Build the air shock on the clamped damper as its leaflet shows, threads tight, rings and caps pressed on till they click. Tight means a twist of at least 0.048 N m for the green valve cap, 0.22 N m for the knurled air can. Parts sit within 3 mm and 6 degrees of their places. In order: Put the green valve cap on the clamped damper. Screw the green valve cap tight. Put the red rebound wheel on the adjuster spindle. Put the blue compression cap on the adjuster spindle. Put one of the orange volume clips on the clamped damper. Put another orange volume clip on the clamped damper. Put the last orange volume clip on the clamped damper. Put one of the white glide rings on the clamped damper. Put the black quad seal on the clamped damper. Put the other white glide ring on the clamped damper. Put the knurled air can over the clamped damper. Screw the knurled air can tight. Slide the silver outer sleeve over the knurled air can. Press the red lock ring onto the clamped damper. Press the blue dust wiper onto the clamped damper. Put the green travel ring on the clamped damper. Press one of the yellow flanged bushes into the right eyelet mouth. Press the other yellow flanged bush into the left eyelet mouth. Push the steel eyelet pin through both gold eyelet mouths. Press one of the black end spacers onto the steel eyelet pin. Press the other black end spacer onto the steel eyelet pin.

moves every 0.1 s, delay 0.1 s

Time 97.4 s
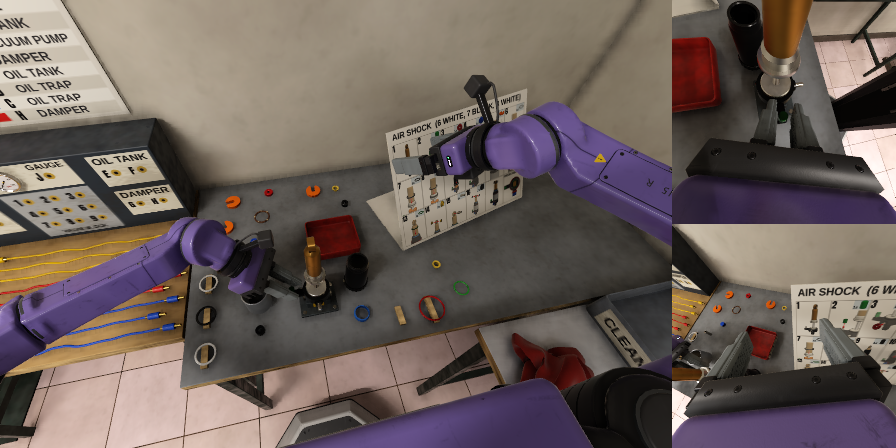C553 R538593363452562562579500561094e628572274 L479644317569572503504500400022e378596258

L500497503501444498500e493517472
L499497504501444499500
L499496504502447499500
L498496505502455498500
L499496504503467498500
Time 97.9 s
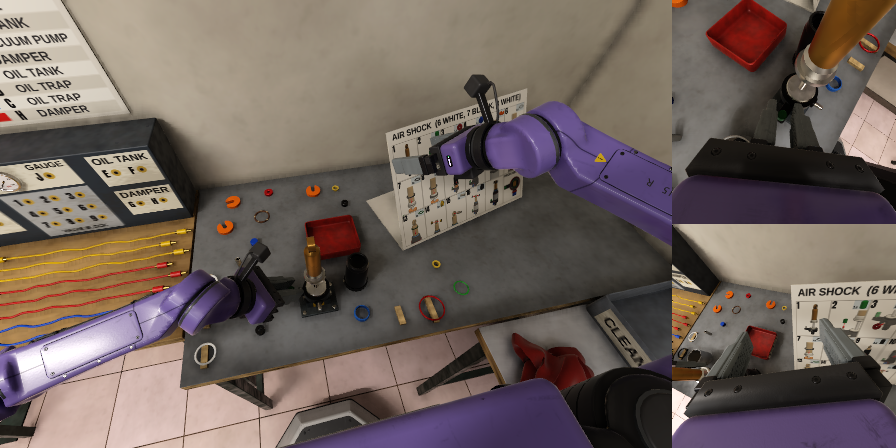C553 R538593363452562562579500561094e628572275 L479644318548572550572500430022e378603252

L499497503502481499500
L499499501501491500478
hold
hold
hold
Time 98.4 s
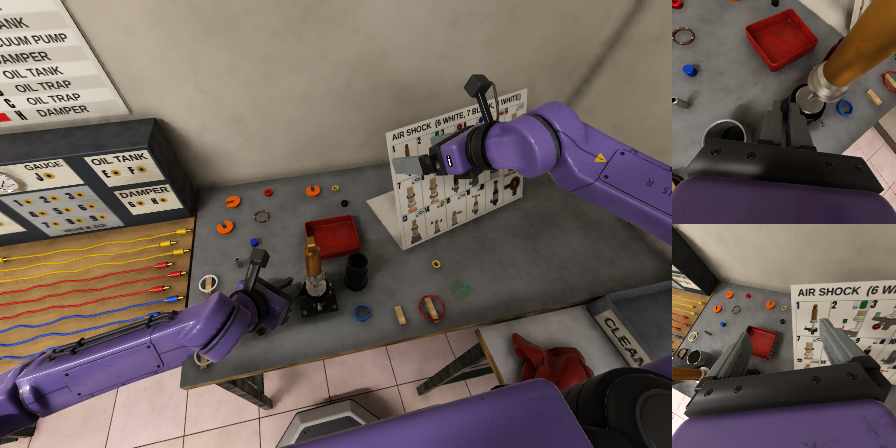C553 R538593363452562562579500561094e628572274 L478643319537570561586500448012e380606253

L501500499500504500500
L501501499500511500500
L502501498499523501500
L503502497499536501500
L503502496499545501500e488473500
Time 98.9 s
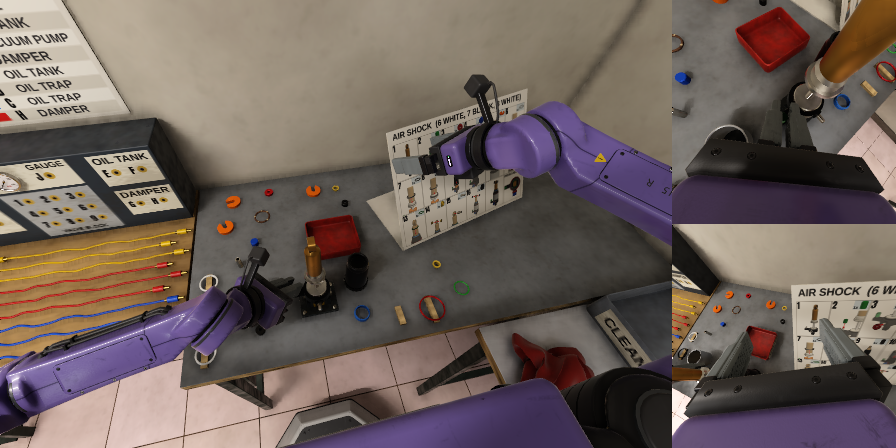C553 R538593363452562562579500561094e628572275 L479643319548571552573500432012e378602252

L503502495500550500500e493476507
L502502495500551500500e501483516
L501501495501552500500e509490525
L501501495501553500500e516495533
L501501495501554500500e523497540
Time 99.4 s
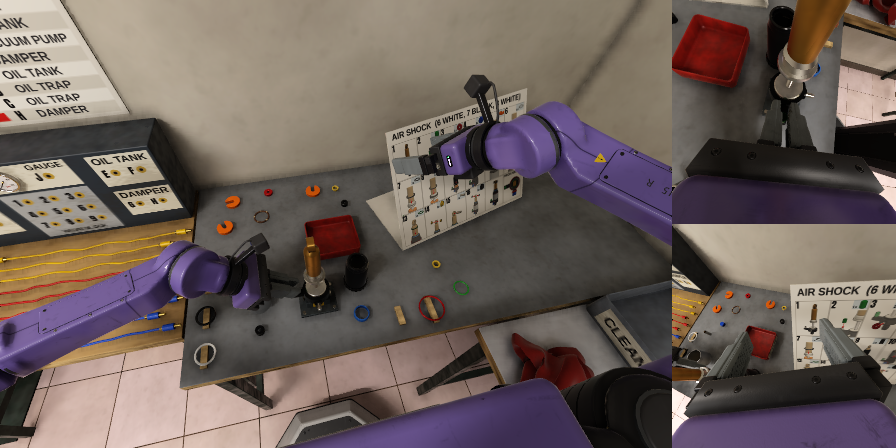C553 R538593363452562562579500561094e627572274 L479643317570571507511499401012e378595258

L500501495500554499500
L499501495500554499500
R499500500 L498501495500554499500
L497501495501553499500
L498500496500548499500
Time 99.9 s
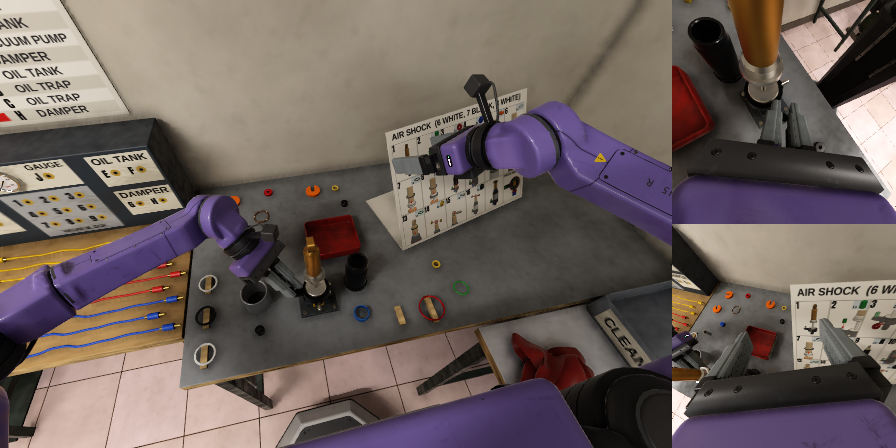C553 R538593363452562562579500561094e627572274 L479643315556571457440499420012e392591277

L498500497500540499500
L498500498500528499500
hold
R500499499
hold
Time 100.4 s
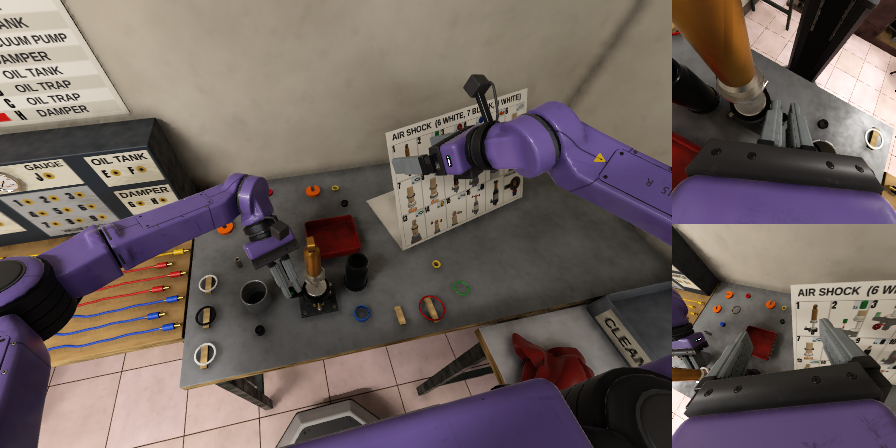C553 R538593363452562562579500561094e627572275 L478643314537570439415500448012e403586287

L500500499500501500500
hold
L500500499500500500515
L500500499500500500510
hold
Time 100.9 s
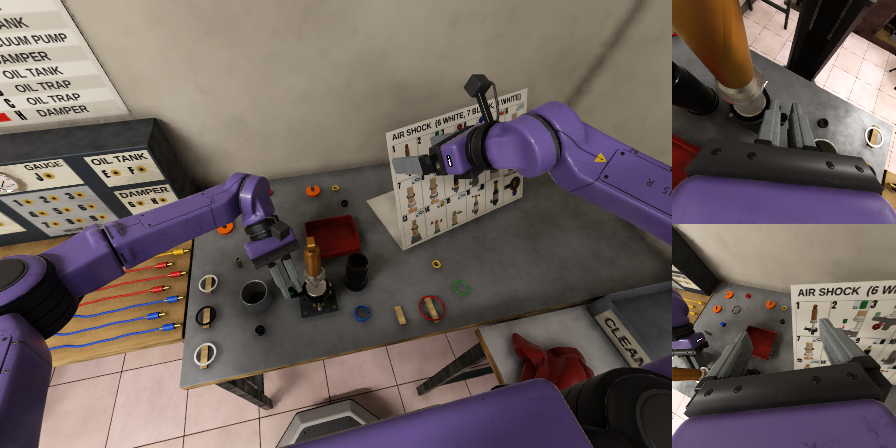C553 R538593363452562562579500561094e628572274 L478643314537570439414500448022e403586287

hold
L500500500500499500500
L501500501500492500500
L501500501500481500500
L502501502500465500500
L502500502500452500500
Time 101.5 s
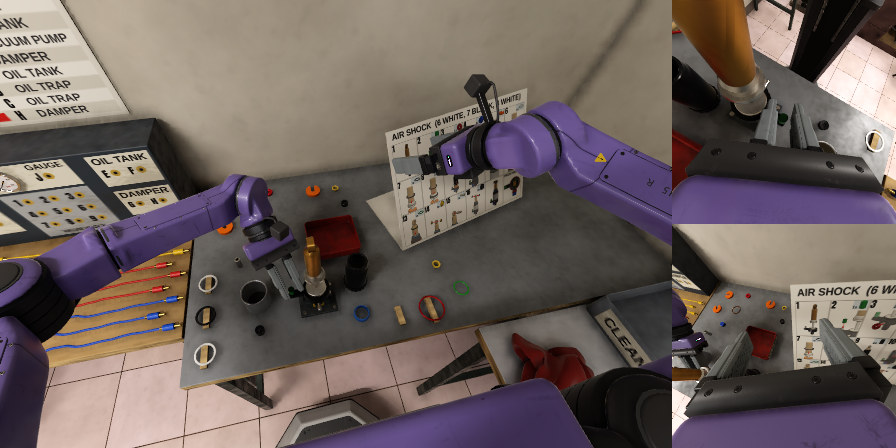C553 R538593363452562562579500561094e627572274 L478643314543571444421500439022e398588283

L502500504500443500500
L502499505500438499500
L501499505500437499500e457512441
L501499505501437499500e465508445
L500498505501439499500e475509453
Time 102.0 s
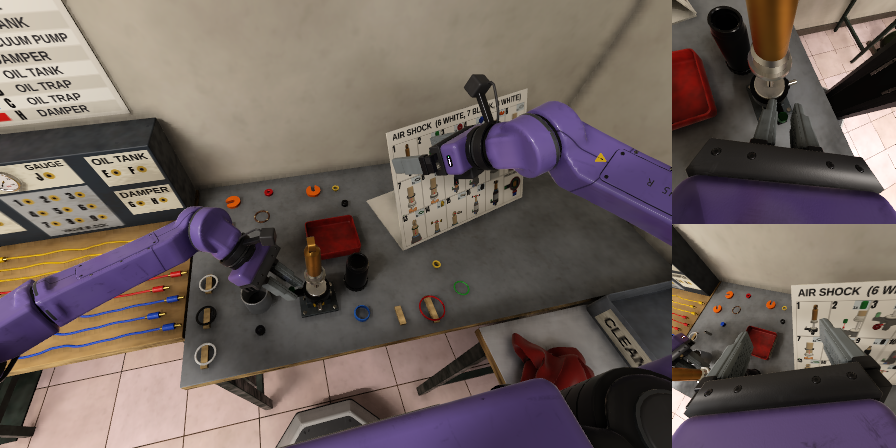C553 R538593363452562562579500561094e628572274 L479644316569572491487499401022e380594262

L500498504501442499500e485514462
L500497504501444498500
L499497503501444498500
L499496504502448498500
L499496504502455498500
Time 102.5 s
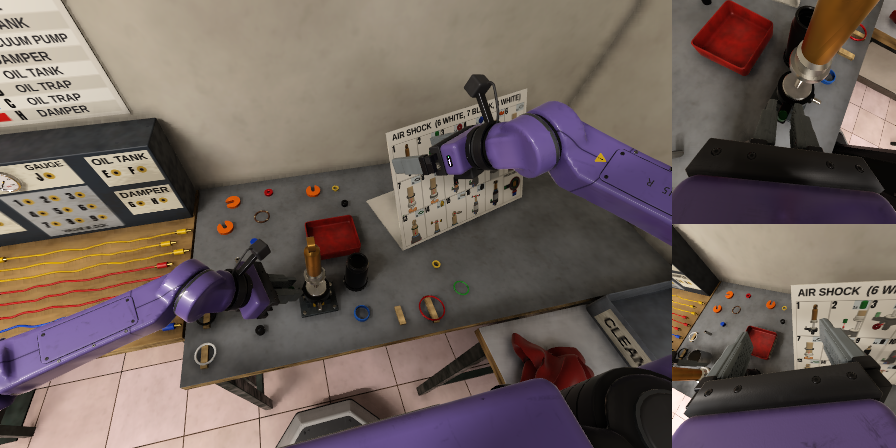C553 R538593363452562562579500561094e628572275 L479644317555572542562499421022e377601251

L499496504502467498500
L499497503502480499500
L499498502501491500478
hold
hold
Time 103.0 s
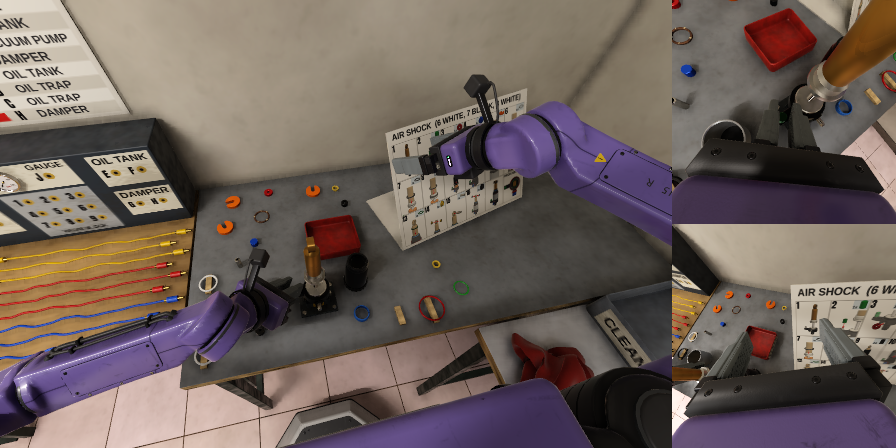C553 R538593363452562562579500561094e628572274 L478643319537570561586499448012e380605253

hold
L501500499500504500500
L501501499500511500500
L502501498500523501500
L503501497500536501500
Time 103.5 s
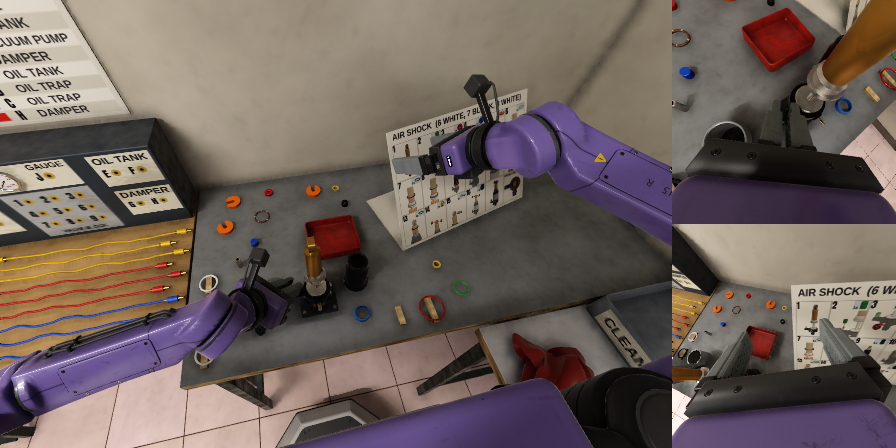C553 R538593363452562562579500561094e628572275 L479643319546570554577500436012e379603253

L503502496499545501500
L503501495500550501500e493474508
L502501495500551500500e501482516
L501501495500552500500e509493523
L501501495500553500500
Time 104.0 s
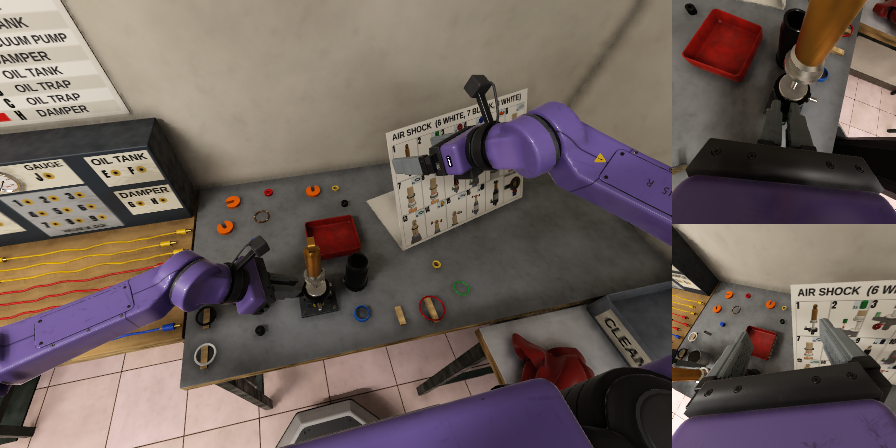C553 R538593363452562562579500561094e627572274 L479643317568571517525499403012e376594256

L500501495501554499500
L500501495501554499500
R499500500 L499501495500554499500
R499500500 L498501495500553499500
L497501495500553499500
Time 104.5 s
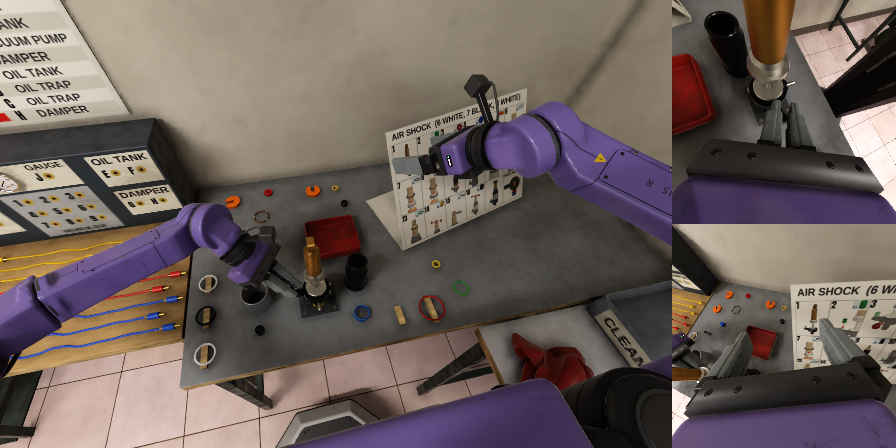C553 R538593363452562562579500561094e627572274 L479643315562571466452499412012e388591273

L497500496500548499500
L497500497500540499500
L498500498500528499500
hold
hold
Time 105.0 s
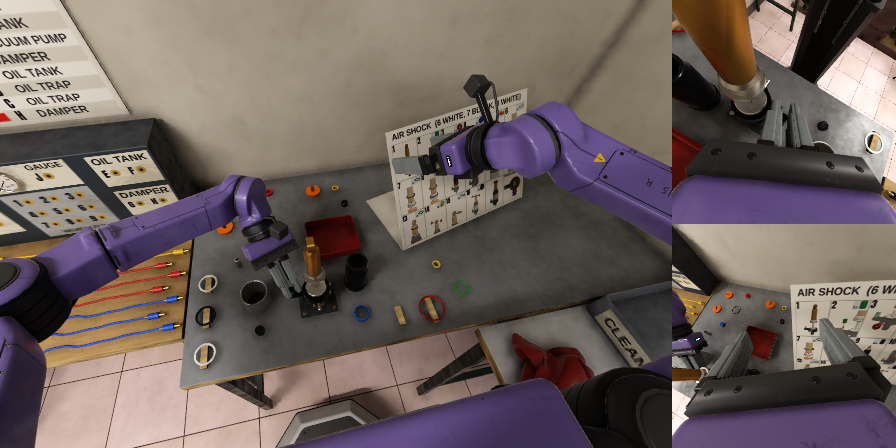C553 R538593363452562562579500561094e627572275 L478643314537570439415500447012e403585286

hold
hold
hold
L500500500500500500514
L500500500500500500510
hold
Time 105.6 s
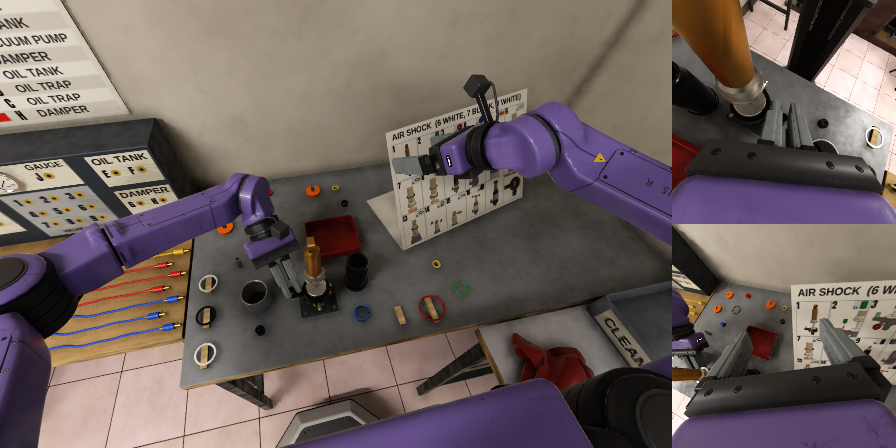C553 R538593363452562562579500561094e628572275 L478643314537570439415500448022e404585287

hold
L500500500500496500500
L501500500500487500500
L502500501500474500500
L502500502501458500500
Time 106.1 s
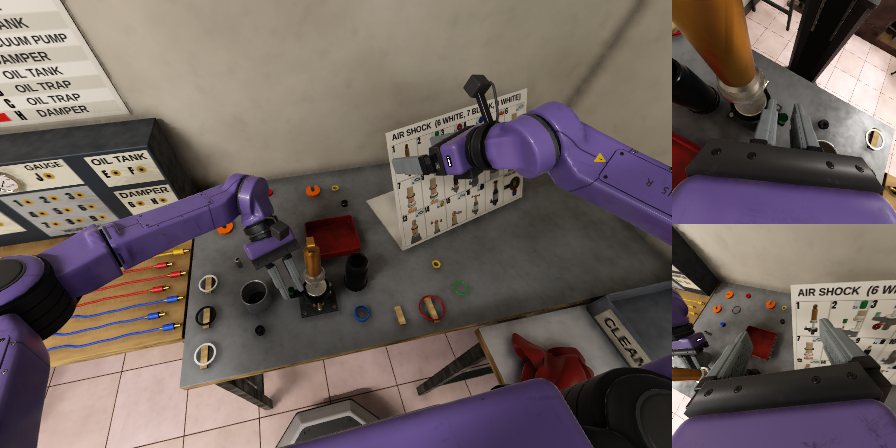C553 R538593363452562562579500561094e627572274 L478643314543570444421500439022e400587284

L502500503500447500500
L502500504500440500500
L501499505500437500500e454516441
L501499505500436500500
R501500500 L500498505500438499500
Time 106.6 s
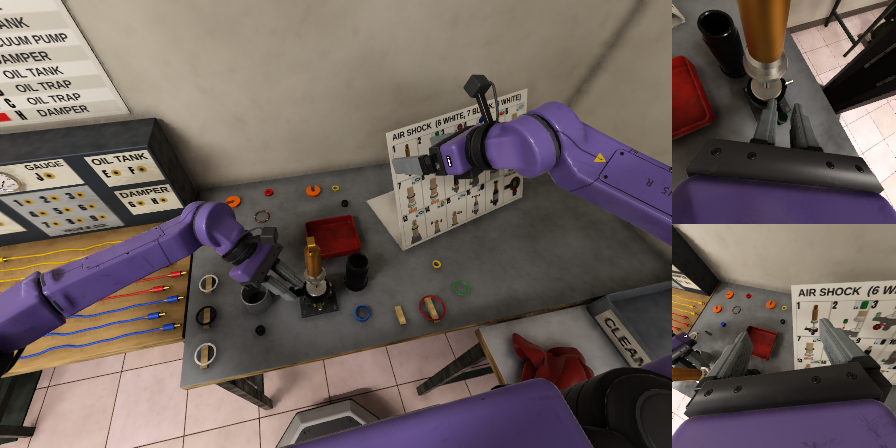C553 R538593363452562562579500561094e628572275 L479644316568572485479499402022e381593264

L500498504501441498500e480510458
L500497503501444498500e489515467
L500497503501445498500
L499497504502446499500
L498497505502451499500
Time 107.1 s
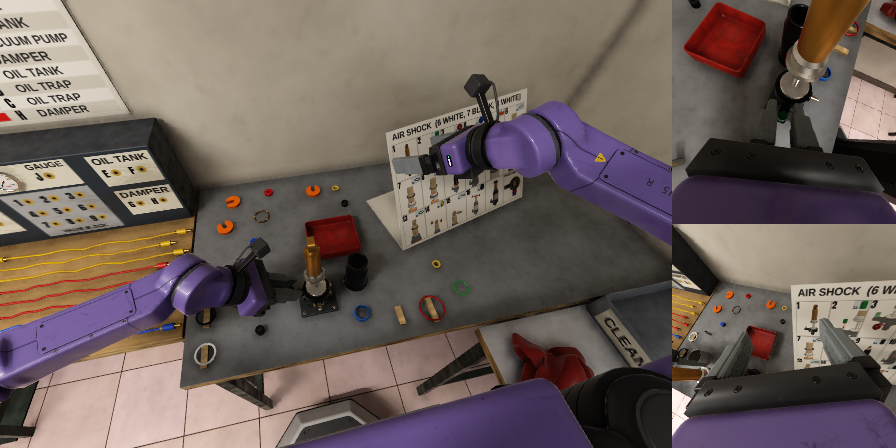C553 R538593363452562562579500561094e628572275 L479644317555572542561499421022e376599252

L498496505503460498500
L499496504502473498500
L499498502501485499478
hold
hold
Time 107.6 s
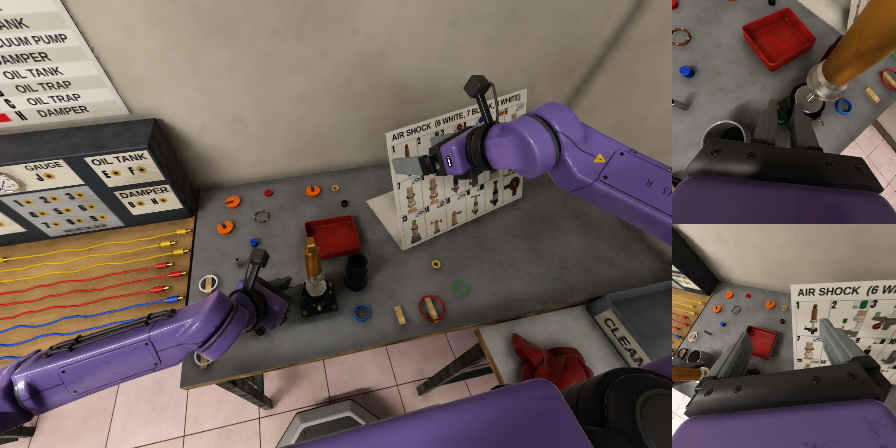C553 R538593363452562562579500561094e628572274 L478643319537570560586499448012e380605254

hold
L501500499500501500500
L501500499500507501500
L502501498500516501500
L503501497500529501500
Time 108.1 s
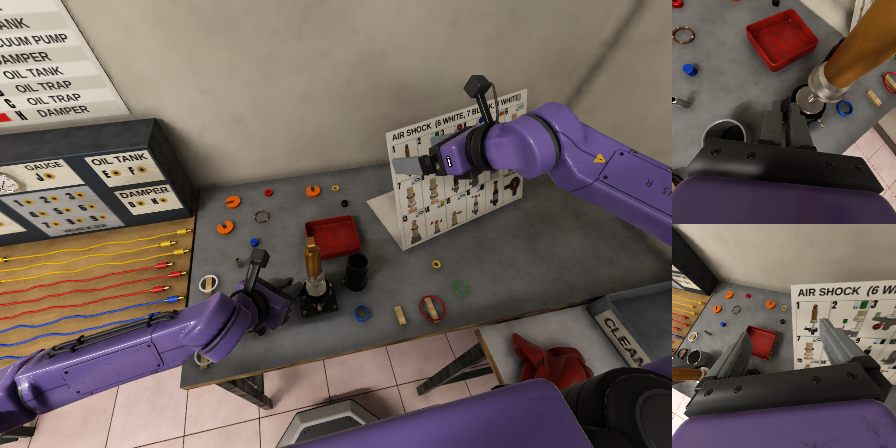C553 R538593363452562562579500561094e628572274 L479643319540571558583500444012e379603253

L503501496500541501500
L503501495499548500500e489472502
L502501495499551500500e496477511
L501501495500551500500e505487519
L501501495501552500500
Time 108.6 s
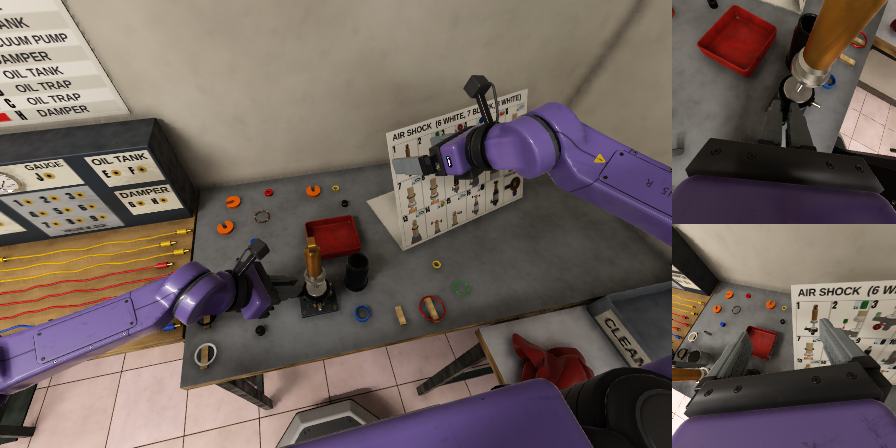C553 R538593363452562562579500561094e628572274 L479643317565571527540499408012e376594255

L501501495501553500500
L500501495501554499500
R499500500 L499501495500554499500
L498501495500554499500
L498501495500553499500
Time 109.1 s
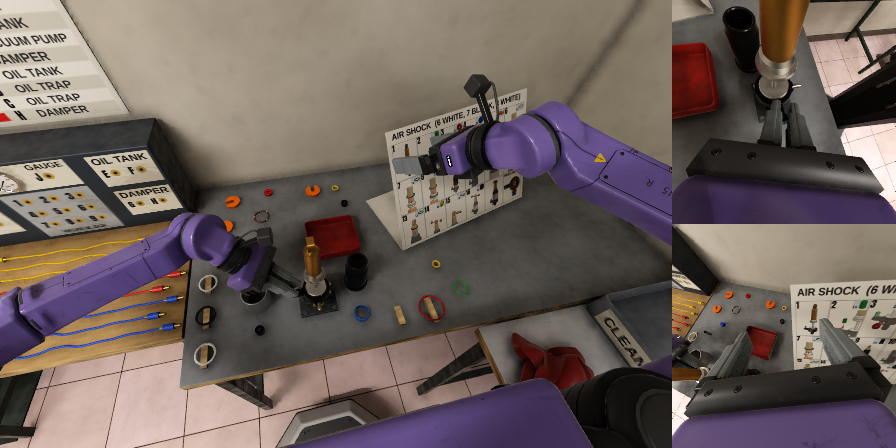C553 R538593363452562562579500561094e627572274 L479643315565571471461499408012e386591271

L497501496501552499500
L497500497501545499500
L498500498501536499500
L498500499500522500500
L499500499
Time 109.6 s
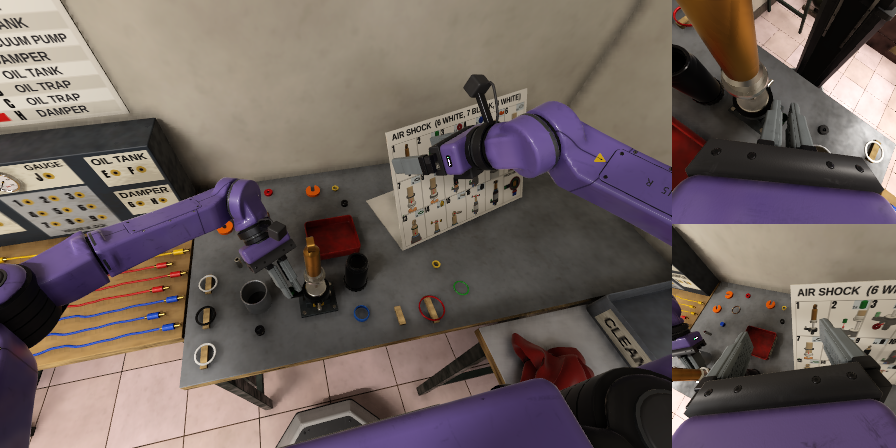C553 R538593363452562562579500561094e627572275 L478643314539570440416500445012e402585286

L499500500500504500500
hold
hold
L500500500
R500500500 L500500500500500500515
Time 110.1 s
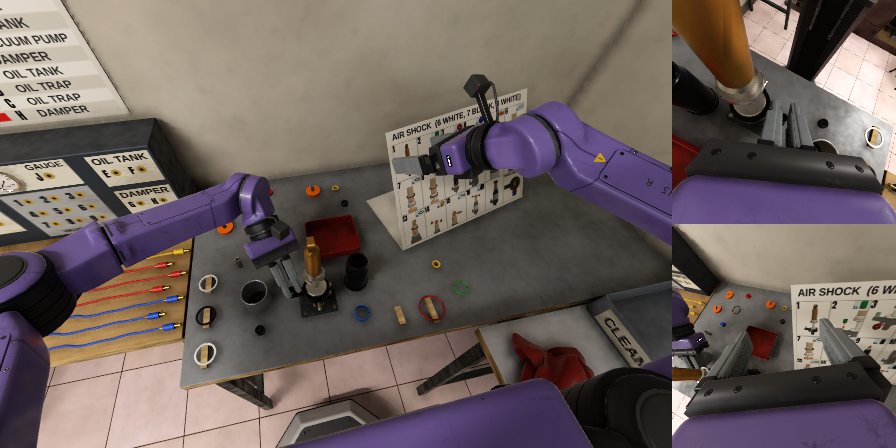C553 R538593363452562562579500561094e627572275 L478643314537570439415500448012e404584287

L500500500500500500510
hold
hold
L500500499500496500500
L501500500500488500500
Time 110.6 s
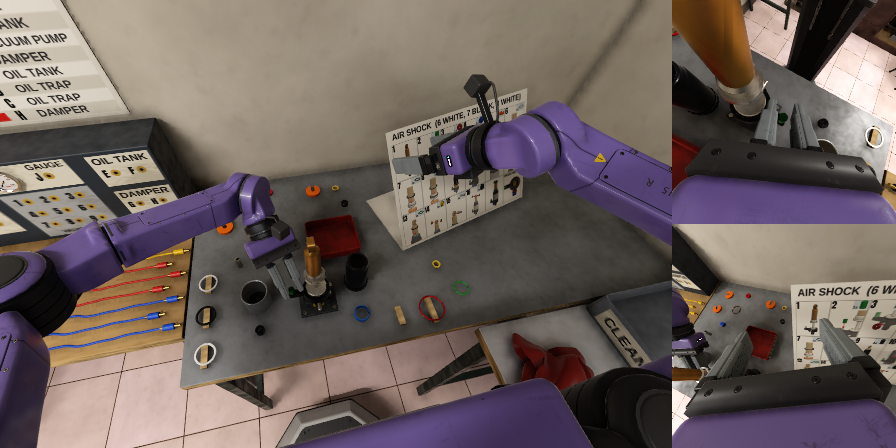C553 R538593363452562562579500561094e627572274 L478643314538570440415500447022e403584287

L501500501500475500500
L502501502500460500500
L502500503500448500500
L502500504500441500500e448522443
L501499505501438500500
